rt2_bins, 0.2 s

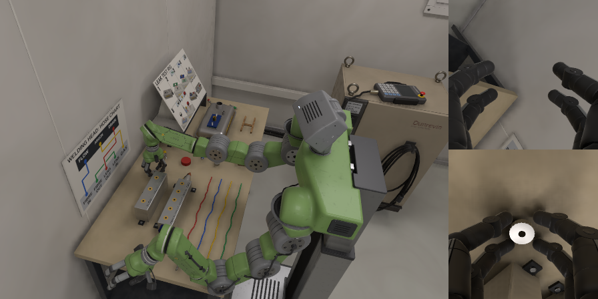R 705 -192 19, 0 1 -100, -71 -70 -1, 22, tips 18 -19 147, 18 19 146, -18 19 146, -18 -19 147. L 561 395 148, 60 24 -76, 51 62 60, 64, tips 18 40 147, 18 -40 147, -18 -39 146, -18 39 146. Base. Camera 195 797 1136, 13 -74 -66, -97 -23 7

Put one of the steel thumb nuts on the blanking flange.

0 128 128 128 128 128 128 229 128 131 128 128 125 128 128 125 128 128 131 128 128 128 128 128 128 128 125 128 128 128 128 128 128 128 128 128 128 128 128 128 128 128
